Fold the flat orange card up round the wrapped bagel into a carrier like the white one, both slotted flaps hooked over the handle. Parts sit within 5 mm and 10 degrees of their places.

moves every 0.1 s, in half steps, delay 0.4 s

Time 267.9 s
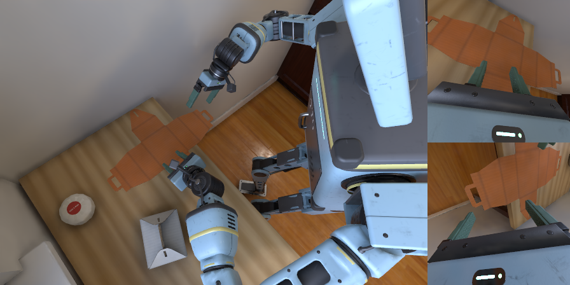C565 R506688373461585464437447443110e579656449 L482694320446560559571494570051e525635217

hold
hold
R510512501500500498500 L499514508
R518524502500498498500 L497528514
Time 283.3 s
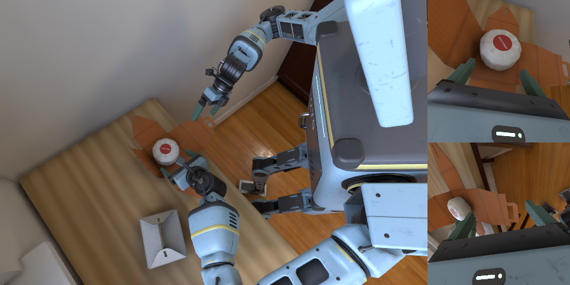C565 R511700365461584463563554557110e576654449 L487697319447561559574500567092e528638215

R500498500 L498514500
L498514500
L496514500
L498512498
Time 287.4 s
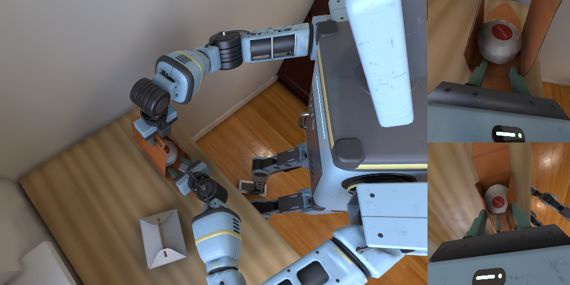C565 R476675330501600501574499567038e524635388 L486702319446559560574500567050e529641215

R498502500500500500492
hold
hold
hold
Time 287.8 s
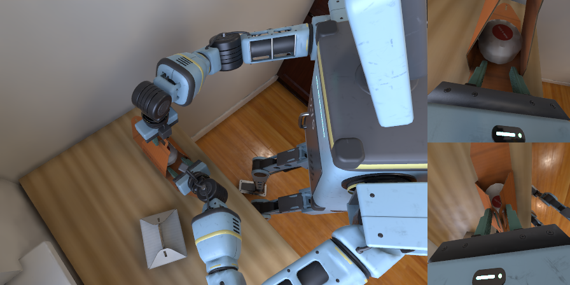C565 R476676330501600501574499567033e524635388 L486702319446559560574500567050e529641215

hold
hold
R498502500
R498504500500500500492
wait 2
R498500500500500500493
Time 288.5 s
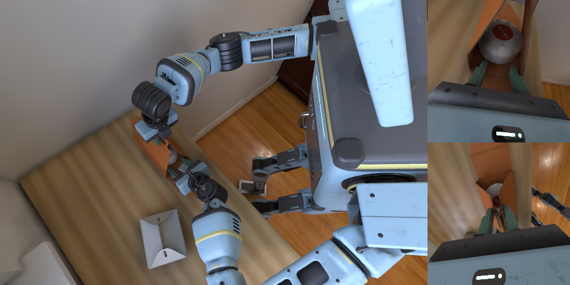C565 R476676330501600501574499567024e524635388 L486702319446559560574500567050e529641215

hold
R498498500500500500495
hold
R498498500500500500497
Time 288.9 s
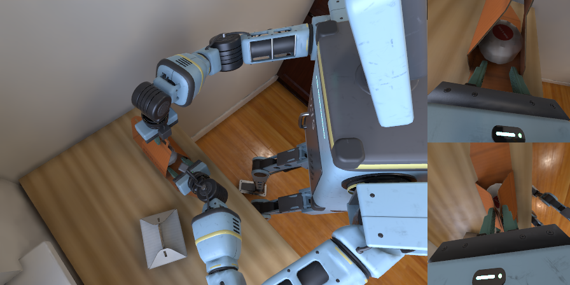C565 R476677330501600501574498567012e524635388 L486702319446559560574500567050e529641215

hold
hold
R500498500
R504502502500500500497
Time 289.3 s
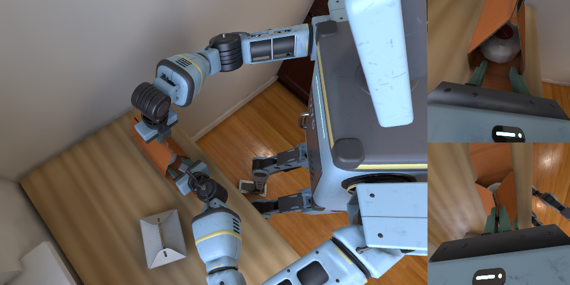C565 R476677330501600501574498567003e524635388 L486702319446559560575501567050e529641215

R509508507
R513512511
R515516513
R511516509
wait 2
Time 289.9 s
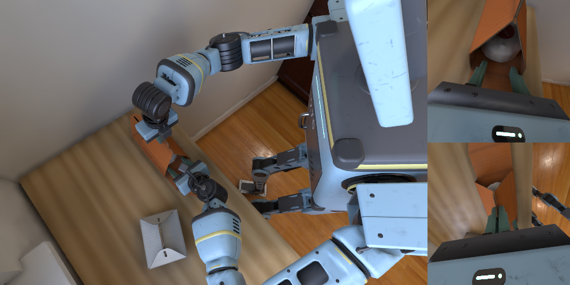C565 R477677331501600500574499567002e525636390 L486702319446559560574501567050e529641215

hold
R500512500498500498500 L507494489
R496516502 L518480478498498498460
R496520502498500498500 L531464469500488500460
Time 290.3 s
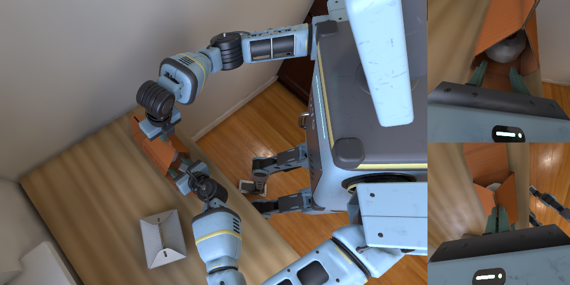C565 R478678332501600500574499567002e525637391 L486702319446559560575500567050e529641215

R496520500498500498500 L546464460502476502460
R496518498498500498500 L560478453501458506470
R496516498 L569490450501444506500e540562500
L573498450503438506500e536574519
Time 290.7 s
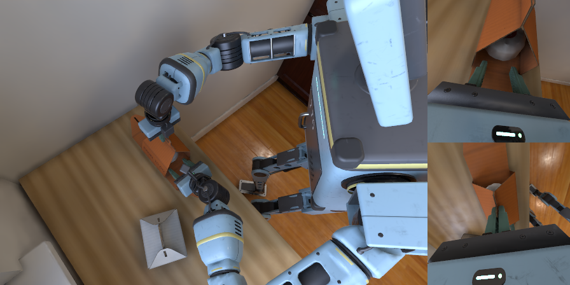C565 R478680332503600499574499567003e525638391 L489699316445560559573500568038e532640211

L573498450503438508500e535580531
R497504506495500493500e499496506 L570506454503444508500e539578538
R495500510489500491500 L564516462503454506500e537566535
R491498511485500487500 L546528476502472502500e530546523
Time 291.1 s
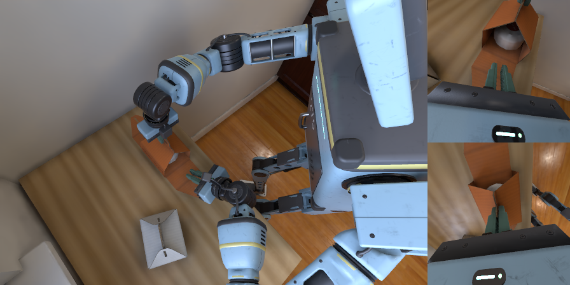C565 R477682332503600498574499567002e526639390 L502695306428557538548501588000e540651210

R489498513485500485500 L525534492
R487496513485500485500 L490524501
R489498511487500489500 L461512505
R493500507491500493500 L445506505
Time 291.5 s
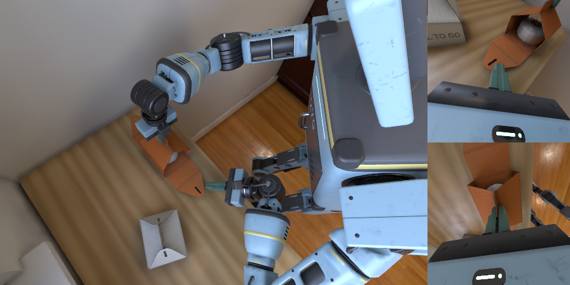C565 R476681333507599493574499567002e525638392 L517697297416553511513500599000e547664216

R497502506496500496500 L443502507500500500500
L453492506
L467482505
R502506500 L483468511500504500500
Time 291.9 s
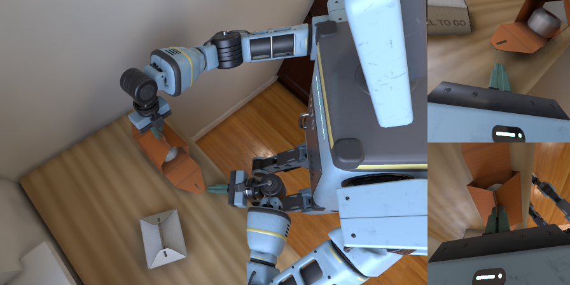C565 R474680335516597483574499567002e525637392 L513701297416553509511500599000e546664216

R502508498502500502500 L492454517500506502500
R507510495507500507500 L486448527500510502500
R511512491511500509500 L475450534500514502500e467474509
R511512489513500511500 L466456539502516504500e465470511
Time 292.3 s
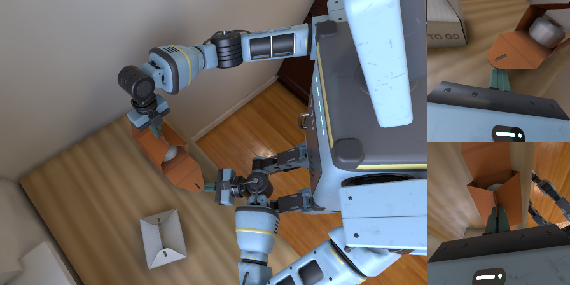C565 R474679336517597483574499568002e525637392 L504699298416553509511500599000e543661217

R511514487513500511500 L462462543502516504500e469474513
R511514489511500511500 L460470545502516504500
R509512491509500509500 L458480544500516504500
L459496532500514502500
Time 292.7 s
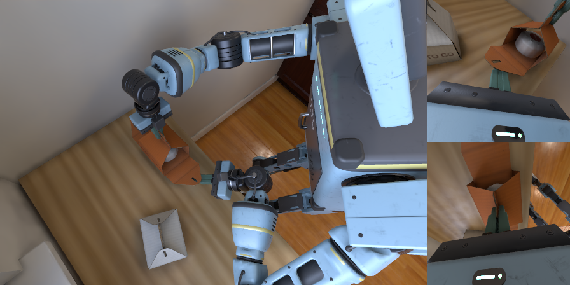C565 R475680334512599489574499567002e525638392 L501688304416551516519500598000e537656219

R502506498 L460508517502510502500
R502506500 L473512506502506500500
L488506503
L496502502
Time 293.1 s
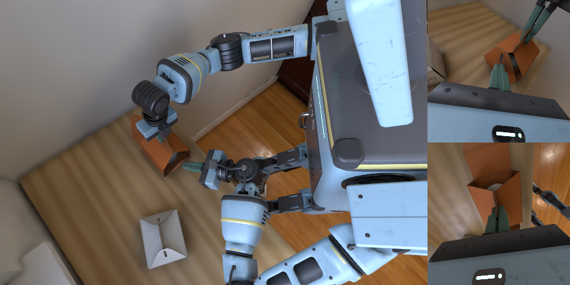C565 R477682332503600497574499567002e525638391 L492682313417549526531501595000e532652222

hold
hold
R498506498500500498500
R496506496
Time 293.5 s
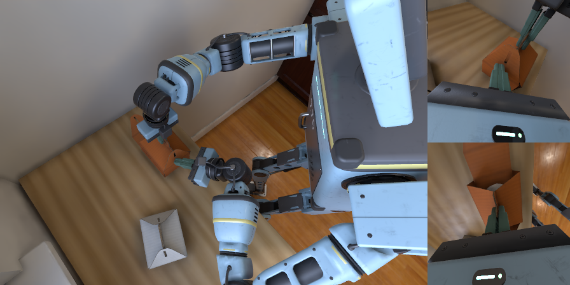C565 R477682332503600498574499567002e525638391 L487684315418548530534500594000e531651221

R496504496
hold
hold
hold
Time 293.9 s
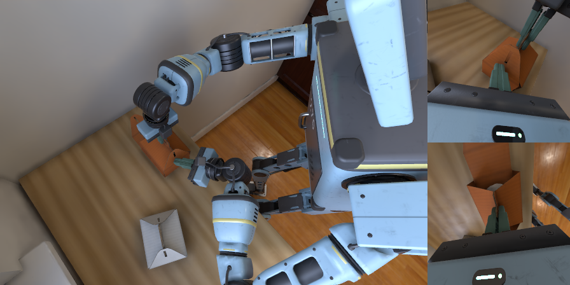C565 R476682332503600498574499567002e525638390 L487684315418548530534500594000e532651221

R498504496
R496506496
R496504496
hold
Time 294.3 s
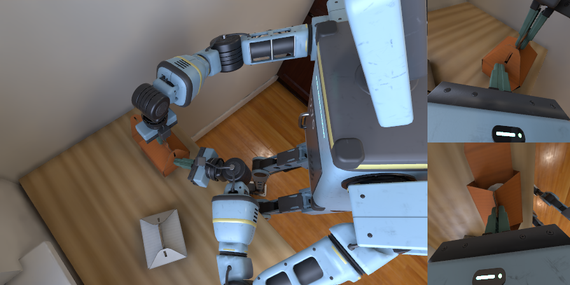C565 R476682331503600498574499567002e525638390 L487684315418548530534500594000e531651221

hold
hold
R500504498
hold
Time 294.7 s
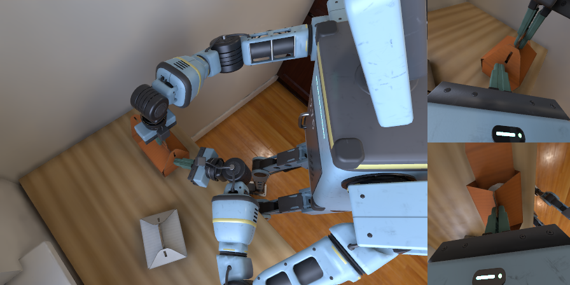C565 R475682331503600498574499567002e525638389 L487684315418548530534500594000e531651221

L496500502
R500502498 L493498505
L489498507
R500502498 L489496509
L489496507
L489496509
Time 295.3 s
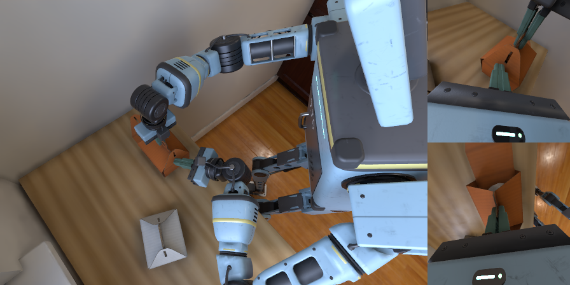C565 R475683331503600498574499567002e525638388 L487684315418548530534500594000e531651222

R500500500500500500500 L500500500500500500500
hold
hold
L500500500
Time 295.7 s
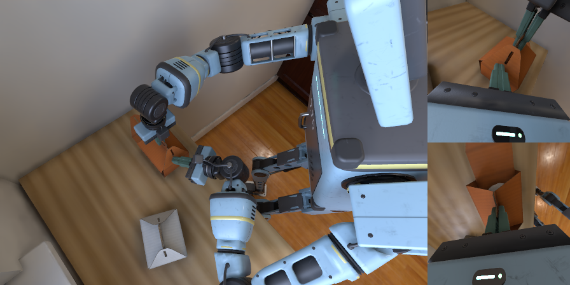C565 R475683331503600498574499567002e525637389 L485684316418549530534500594000e530651223

hold
hold
L504500498500502502500
L509502495
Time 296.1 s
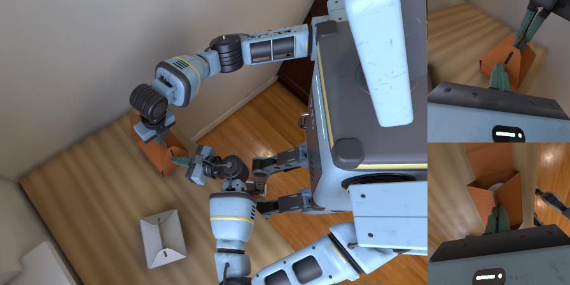C565 R475682331503600498574499567002e525637388 L485684316418549529534500594000e530651223

hold
R502502500
hold
hold
hold
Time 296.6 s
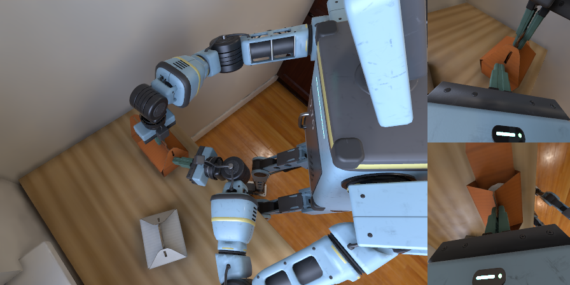C565 R475682331503600498574499567002e525637388 L487684315418548530535501594000e531651222

R502502502
R504502502
R504502502 L498500502
L496500504
L491498507
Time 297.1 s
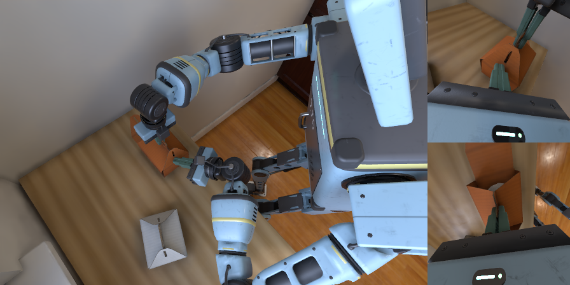C565 R475682331503600498574499567002e525638389 L486684315418548530535501594000e531651222

L489496507
L489498507
L491498509
L489498509
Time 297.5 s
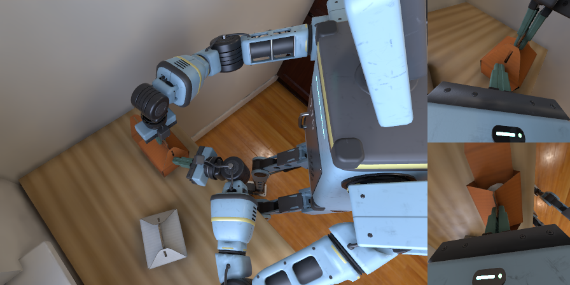C565 R476682332503600498574499567002e525638389 L485684316418548530535501594000e531651223

L487496511
L487496513
R500500500500500500500 L500500500500500500500
L502500498502500502500
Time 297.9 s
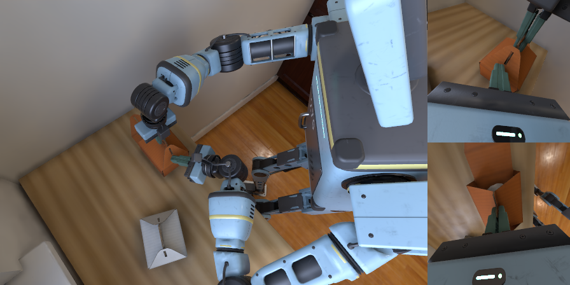C565 R475682332503600498575499567002e525638390 L484684317418549530535501594000e530651224

hold
L500500500
hold
hold
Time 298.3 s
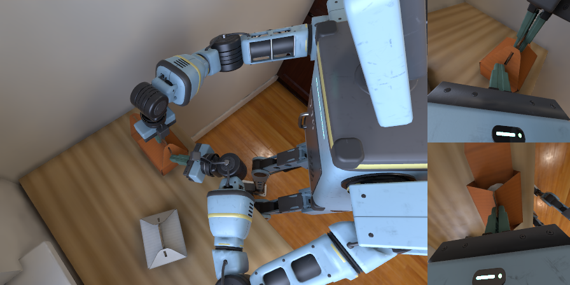C565 R475682332503600498575499566002e525638390 L484684317418549530535501594000e530651224

L511500489
R500498500500498500500 L526500474
R498484500500490500500 L548500460500496500500
R496468502500476500500 L566500454500492498500
R491458505500450500500 L588500460500486496500
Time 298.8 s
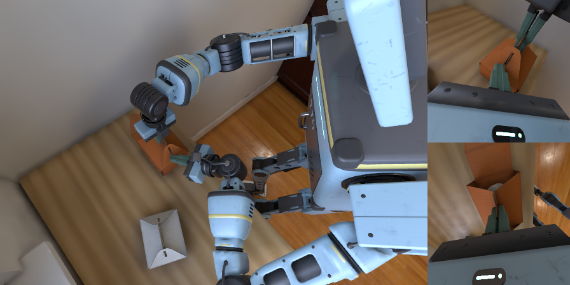C565 R475682332503600498575499566002e525638390 L485683317418548530535501594000e530651223

R487460509502426500500 L599502467498480496500
R485466509502410500500 L592520462498476496500
R487474507502402500500 L574542454498476496500
R494484503502398500500 L546558458500480496500e535530493
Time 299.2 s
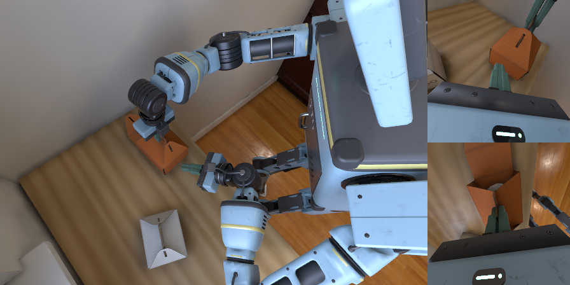C565 R474676333504600499554499584002e524634389 L501684307417550524528500596000e536654217

R496490498500398500500 L521564470500486498500e527518492
R498498496500396500500 L505558484e518512496
R500498496502396500500 L498544496
R504500496502398500500e498484504 L498524500
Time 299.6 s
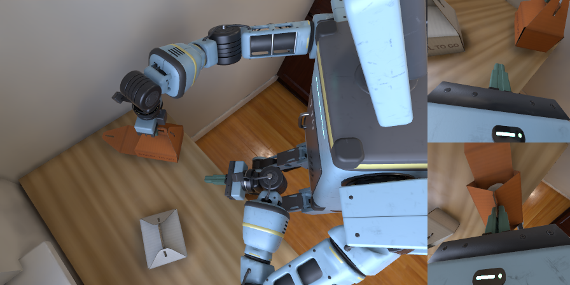C565 R472671334503600503494498600002e522628388 L514691299416552512514500599000e544663218

R504498496502398500500
R506498497502396500500
R508500497502396498500 L500502500
R508498497500398498500
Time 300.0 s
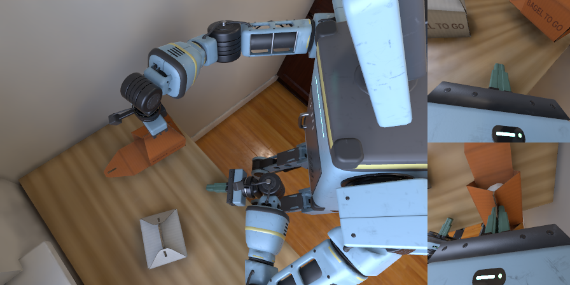C565 R472671333501600505427497568002e521625389 L515701297415552509511500599000e547665217

R510500495500398500500e499490514
R515500487502404500500e499490512
R520498484502414500500e499492508 L498500500
R520500484500436500500 L492502499
